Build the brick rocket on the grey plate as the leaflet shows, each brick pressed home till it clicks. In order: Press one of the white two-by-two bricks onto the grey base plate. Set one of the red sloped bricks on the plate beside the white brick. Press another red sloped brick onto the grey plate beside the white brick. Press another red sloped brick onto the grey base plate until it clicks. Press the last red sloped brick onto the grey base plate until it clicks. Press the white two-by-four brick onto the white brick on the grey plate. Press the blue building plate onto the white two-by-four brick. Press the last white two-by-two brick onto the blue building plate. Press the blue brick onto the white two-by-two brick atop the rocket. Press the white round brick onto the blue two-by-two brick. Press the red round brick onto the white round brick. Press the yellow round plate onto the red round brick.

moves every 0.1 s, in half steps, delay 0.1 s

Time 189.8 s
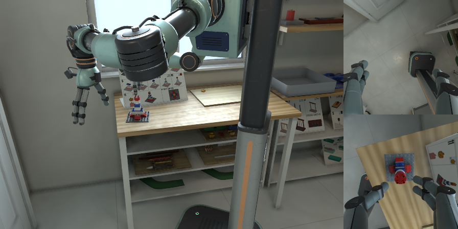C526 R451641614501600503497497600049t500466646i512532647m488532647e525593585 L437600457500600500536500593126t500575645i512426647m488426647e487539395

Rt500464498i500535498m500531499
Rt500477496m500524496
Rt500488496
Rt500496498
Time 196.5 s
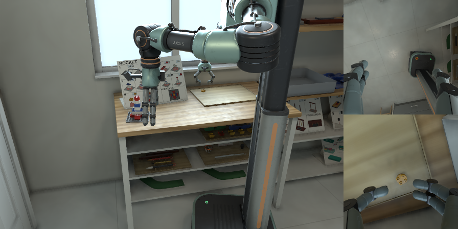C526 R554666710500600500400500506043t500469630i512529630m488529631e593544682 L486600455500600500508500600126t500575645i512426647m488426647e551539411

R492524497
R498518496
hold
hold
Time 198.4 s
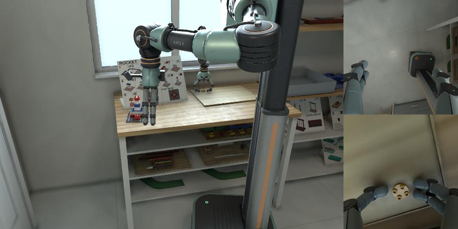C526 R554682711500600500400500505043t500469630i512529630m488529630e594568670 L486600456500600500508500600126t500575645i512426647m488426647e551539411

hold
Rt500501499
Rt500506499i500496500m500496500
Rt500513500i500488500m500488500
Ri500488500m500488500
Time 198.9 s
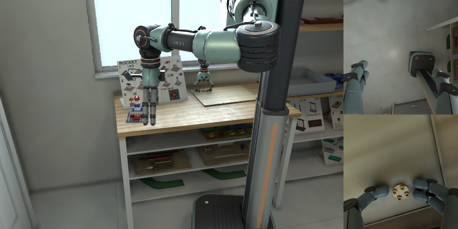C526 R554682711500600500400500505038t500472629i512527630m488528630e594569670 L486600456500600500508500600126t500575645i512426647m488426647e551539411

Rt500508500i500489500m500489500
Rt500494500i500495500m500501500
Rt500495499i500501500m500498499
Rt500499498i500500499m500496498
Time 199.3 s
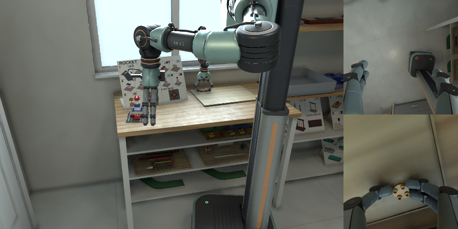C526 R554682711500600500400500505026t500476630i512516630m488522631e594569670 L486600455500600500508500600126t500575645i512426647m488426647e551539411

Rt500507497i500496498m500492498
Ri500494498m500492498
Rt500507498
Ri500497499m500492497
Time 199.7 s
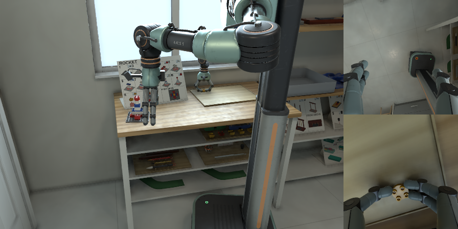C526 R554682711500600500400500505022t500477629i512513629m488520631e594569670 L486600456500600500508500600126t500575645i512426647m488426647e551539411

Ri500499500m500492498
Rt500504499m500493498
R501496498
R499474494
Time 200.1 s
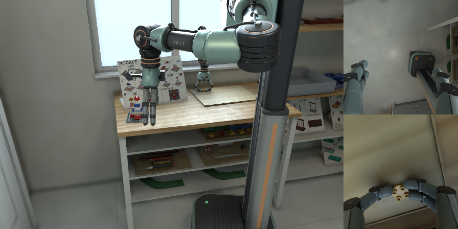C526 R554682711500600500400500505021t500478629i512512629m488520631e594569670 L486600456500600500508500600126t500575645i512426647m488426647e551539411

R497450488500502500500
R492438461497504500500
R485442429493506500500t500505498m500492497
R487460408487508500500t500504498
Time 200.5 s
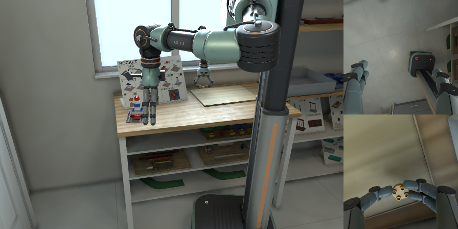C526 R552672705500600499400500507022t500477629i512512629m488520631e597556676 L486600456500600500508500600126t500575645i512426647m488426647e551539411

R489476397486510502500t500505498
R486486395489514504500t500506497i500498499m500491496
R480490400494518505500
R464490408502520504500t500505498i500499500m500492497
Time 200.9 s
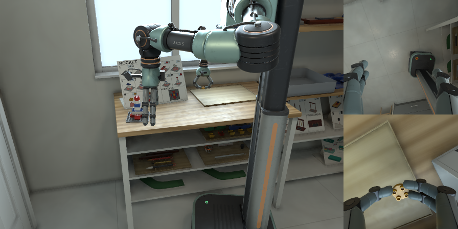C526 R549667683498600492401499516021t500478629i512512629m488520631e595543682 L486600456500600500508500600126t500575645i512426647m488426647e551539411

R446490422513520502500t500504499i500500501
R430488437522516501500
R416486445527514500500
R410484450530510500500t500504498i500500499
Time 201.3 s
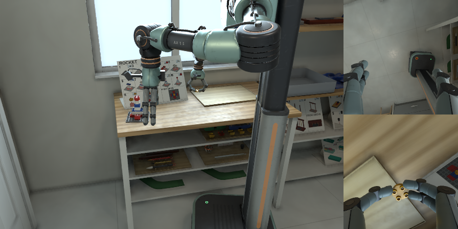C526 R536665667496600503404495528021t500477630i512512630m488520631e601556675 L486600456500600500508500600126t500575645i512426647m488426647e551539411

R409482452527504498500t500505498i500499499
R407480448525500496500t500506497m500492496
R408480446521500496500i500498499m500491496
R413478443514500498500
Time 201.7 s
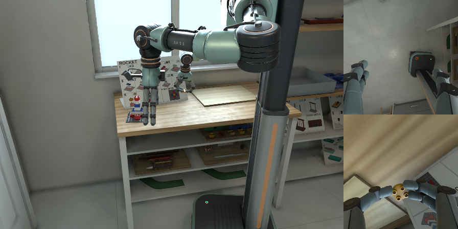C526 R518661658497598520405491530021t500477630i512512629m488520631e597587650 L486600456500600500508500600126t500575645i512426647m488426647e551539411

R419480442509498502500t500505498i500499500
R423480440500494507500t500504499i500501501m500493497
R424476435490490513500
R427474440484486515500
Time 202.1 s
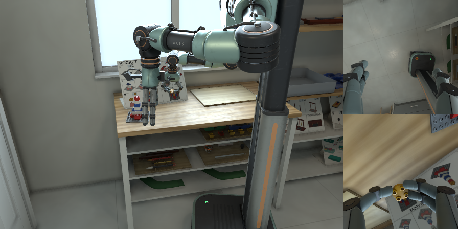C526 R497656642494597525405487527021t500477630i512512630m488520631e581601626 L485600455500600500508500600126t500575645i512426647m488426647e551539411

R424472441478482516500t500504498
R424474441476488512500t500502499i500501500m500494498
R423478440476496502500
R417480440479504492500
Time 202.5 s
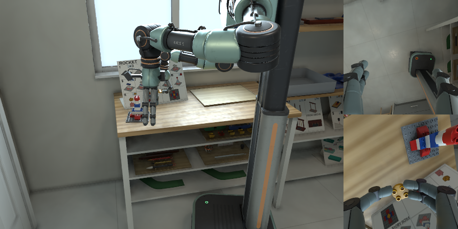C526 R480651628484598508404483521022t500477630i512513630m488520631e570603619 L486600455500600500508500600126t500575645i512426647m488426647e551539411

R415482446486514485500
R413486450493522482500
R414490455499524484500
R427496468500520490500
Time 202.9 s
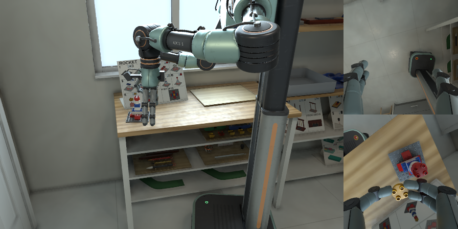C526 R461648616496600501406496533023t500476630i512513630m488520631e545599610 L485600455500600500508500600126t500575645i512426647m488426647e551539411

R449504482501512496500t500504498i500499499m500494497
R478506493t500505498m500493497
Rt500503499m500494498
R502498501i500500501
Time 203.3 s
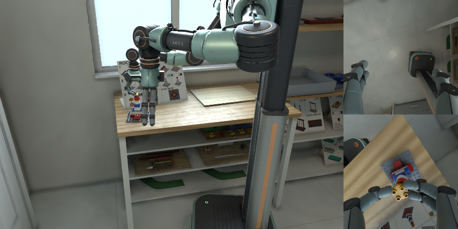C526 R451649612500600502408499540022t500477630i512513629m488520631e531592606 L485600455500600500508500600126t500575645i512426647m488426647e551539410

R502498501
hold
hold
hold
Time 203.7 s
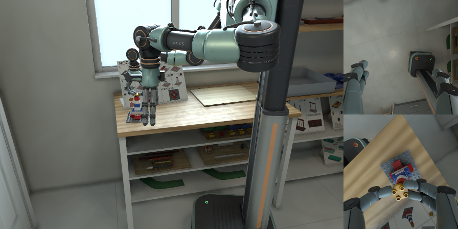C526 R451649612500600502408499540022t500477630i512513630m488520631e531592606 L486600455500600500508500600126t500575645i512426647m488426647e551539410

R502500504
hold
R502498504
hold
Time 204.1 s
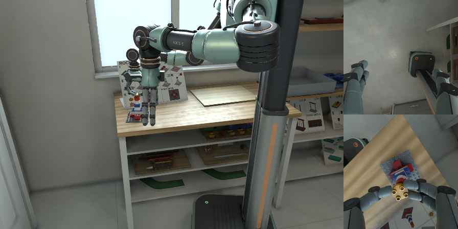C526 R451649612500600501408499540022t500477630i512513630m488520631e531592606 L486600455500600500508500600126t500575645i512426647m488426647e551539410

hold
R498502503
R496504505499500502500
R496508505
R500510503
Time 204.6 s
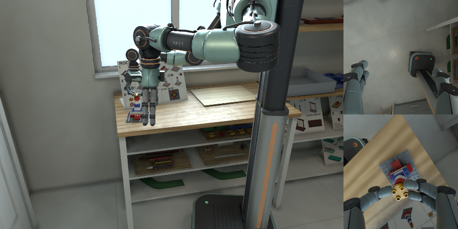C526 R450649612499600501408499540022t500477630i512513630m488520631e530591607 L485600455500600500508500600126t500575645i512426647m488426647e551539410

hold
hold
hold
hold
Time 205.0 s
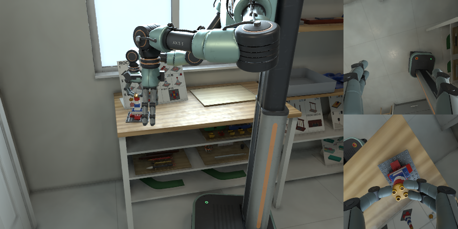C526 R450651613499600501408499540022t500477630i512513630m488520631e530591607 L485600455500600500508500600126t500575645i512426647m488426647e551539410

R503502502t500504499i500500499m500494497
R503506502t500505498i500499499m500493496
R503508502
R502510501t500507498i500497499m500491497
R502510501t500508498i500496499m500490497
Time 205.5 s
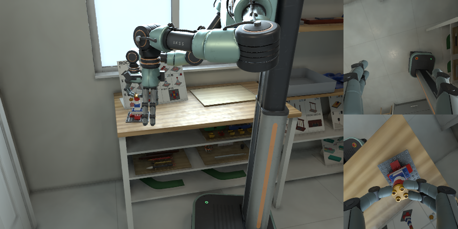C526 R450652613499600501408498540022t500477629i512512629m488519630e530591607 L486600455500600500508500600126t500575645i512426647m488426647e551539410

R503510502t500509497i500496498m500489496
Rt500510496i500496498
R503510502t500511496i500495498m500487495
Rt500512495i500494497
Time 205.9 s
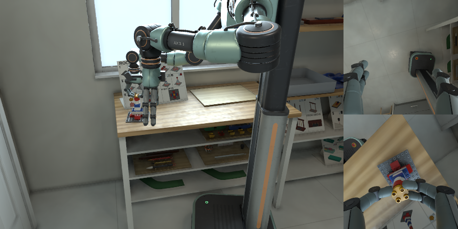C526 R450652613499600501408498540021t500477629i512511629m488519630e530591607 L486600455500600500508500600126t500575645i512426647m488426647e551539411

hold
Rt500509497i500496498m500490497
R503504502t500503499i500498499m500496499
R502498501t500499500i500501500m500501500
R502498501t500498500i500502500m500502500
Rt500497500i500504500m500503500
Rt500496500i500505500m500504500
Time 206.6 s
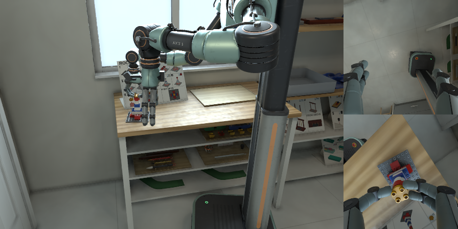C526 R450652613499600501408499540024t500475629i512512629m488521630e530591607 L485600455500600500508500600126t500575645i512426647m488426647e551539411

R503496502t500490501i500517501m500510500
Rt500493501m500508500
Rt500497501i500512501
R502498501
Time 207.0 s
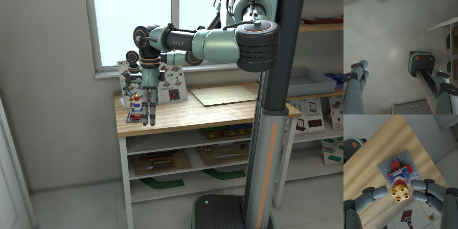C526 R450652613499600501408499540044t500467630i512527630m488529630e530591607 L485600455500600500508500600126t500575645i512426647m488426647e551539410

Rt500501499
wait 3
R504498501
hold
hold
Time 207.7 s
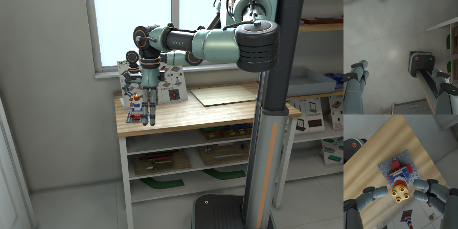C526 R450652612499600501408499540045t500468629i512530630m488530630e530591607 L485600455500600500508500600126t500575645i512426647m488426647e551539410

R502498501
hold
R502486501t500510500i500492500m500492500
R502468501t500514500i500488500m500488500
R503466502500494500500i500488500m500488500
R504480505500484500500t500508500i500488500m500488500
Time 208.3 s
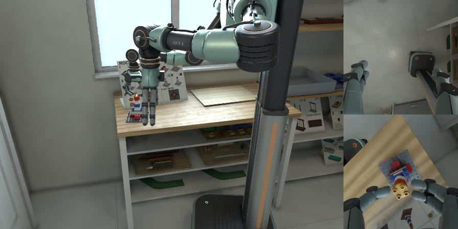C526 R450649612499600501408499540031t500476629i512524630m488524631e530591607 L485600455500600500508500600126t500575645i512426647m488426647e551539410

R505494506500476500500t500505500i500495500m500495500
R505500506498472499500t500505500i500495500m500495500
R504500505498472499500t500496499i500498499m500498499
R504498505498472499500t500503496i500491497m500491497
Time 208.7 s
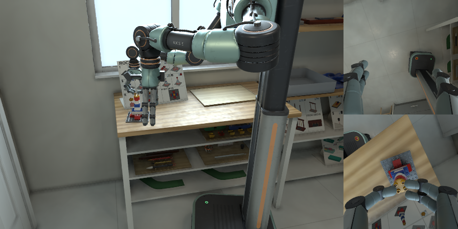C526 R450646613499600501403499525013t500485629i512514630m488515631e530591607 L486600455500600500508500600126t500575645i512426647m488426647e551539410

R505498504498472499500t500501500i500499500m500499500
R505500504500472500500t500507497i500496498m500496498
R505500504500478500500t500501502i500502502m500502502
Rt500502500i500498500m500498500
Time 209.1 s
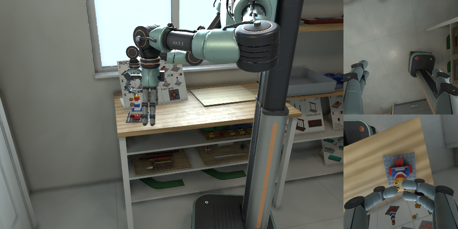C526 R451646614500600500400500503006t500486628i512510629m488510629e530591608 L485600455500600500508500600126t500575645i512426647m488426647e551539410

R503498502500498500500t500506498i500494498m500494498
Rt500500502i500502501m500501501
R502498501t500498502
hold
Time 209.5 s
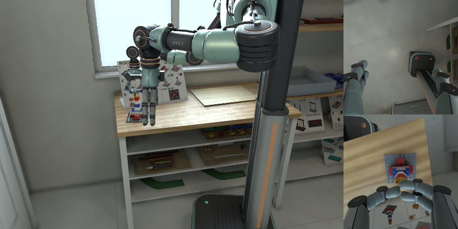C526 R451647614500600500400500499000t500491627i512507629m488507629e531592608 L485600455500600500508500600126t500575645i512426647m488426647e551539410

Ri500502501
R502502501
R500510503498498499500
R500516503
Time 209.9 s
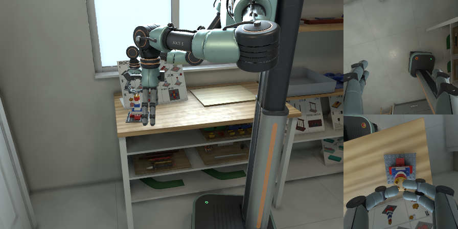C526 R451647614500600500400500499006t500487629i512511631m488511631e530591608 L485600455500600500508500600126t500575645i512426647m488426647e551539410

R502514504500500500500
R503512502
R504518501
R506520502
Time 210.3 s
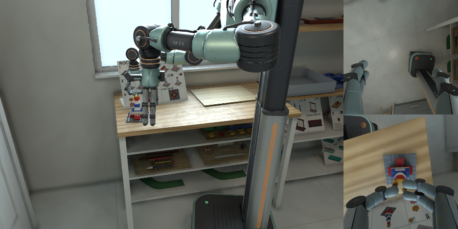C526 R450649614500600500400500498006t500488628i512511630m488511630e530591609 L486600455500600500508500600126t500575645i512426647m488426647e551539411

R506518502t500500502m500501501
R506512502m500502502
R506502502t500499502
R506492502t500499502
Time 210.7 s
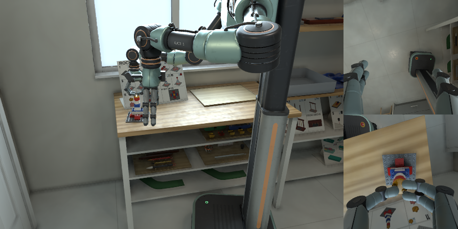C526 R450650614500600500400500498005t500489628i512511629m488510629e530591609 L486600455500600500508500600126t500575645i512426647m488426647e551539411

R505484504t500498502i500501502m500502502
R503470502t500499501i500501501
R504458501t500500499i500500499m500500499
R503464500i500500499
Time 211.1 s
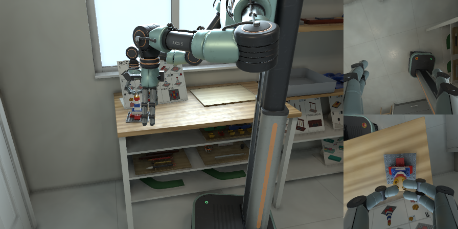C526 R451648614501600500400501498007t500487630i512512631m488512631e530591609 L485600456500600500508500600126t500575645i512426647m488426647e551539411

R502482501
hold
hold
hold
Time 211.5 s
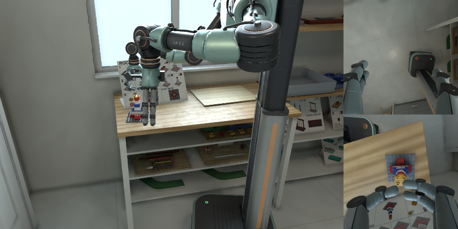C526 R451642614501600500400501498007t500488629i512512631m488512630e530591609 L486600455500600500508500600126t500575645i512426647m488426647e551539410

R514472501500500510500t500491500i500509500m500509500
R526446499502500521500t500483501i500517500m500517500
R538444499503500530500t500479504i500523507m500524507
R551456498502500534500t500480511i500525516m500525516
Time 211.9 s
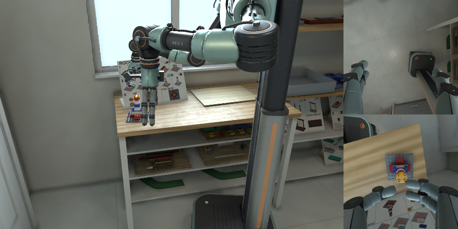C526 R453636614493600500400493498022t500480630i512519631m488519630e535594608 L485600456500600500508500600126t500575645i512426647m488426647e551539410

R560466497502500537500t500477515i500518513m500518513
R564476498502500537500t500484511i500510507
R567484498502500537500i500507503m500507503
R567492498502500537500i500505501
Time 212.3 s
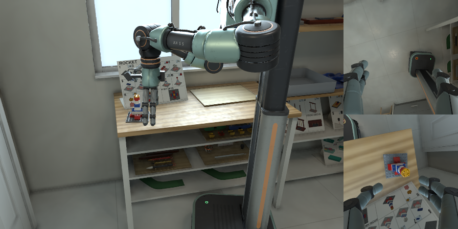C526 R464628613466594502406466498075t500452645i512544645m488544645e558602605 L486600455500600500508500600126t500575645i512426647m488426647e551539410

R565502496501500536500m500503501
R560508497502500531500t500500499
R537506500503500520500
hold
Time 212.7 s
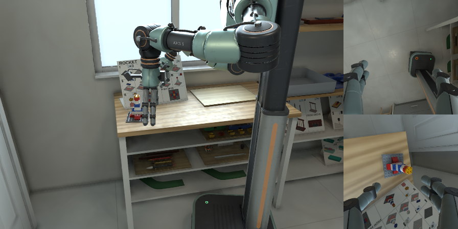C526 R477628612443582503418443497082t500450646i512549647m488549647e587602602 L486600455500600500508500600126t500575645i512426647m488426647e551539411

R499500502499500502500
hold
hold
hold
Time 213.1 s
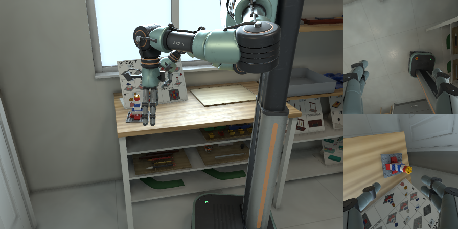C526 R478628612440580504420440497082t500450645i512549647m488549647e590602602 L485600455500600500508500600126t500575645i512426647m488426647e551539411

hold
R506500502
hold
hold
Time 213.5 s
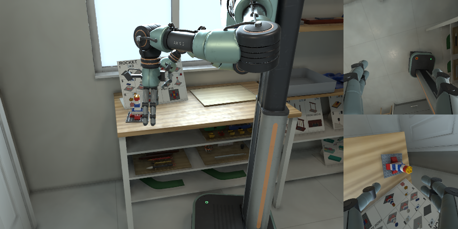C526 R479628612440580504420440497082t500450645i512549647m488549647e590602602 L486600455500600500508500600126t500575645i512426647m488426647e551539411

hold
hold
hold
hold
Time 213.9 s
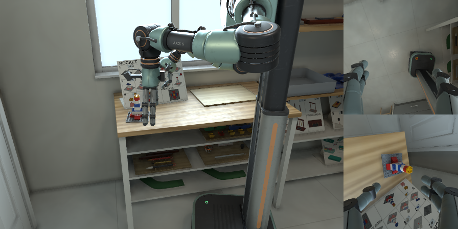C526 R479628612440580503420440497082t500450645i512549647m488549647e590602602 L486600455500600500508500600126t500575645i512426647m488426647e551539411

hold
hold
hold
hold
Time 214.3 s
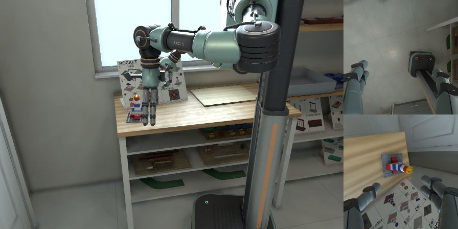C526 R479628612440580504420440497082t500450645i512549647m488549647e590602602 L486600455500600500508500600126t500575645i512426647m488426647e551539411

done
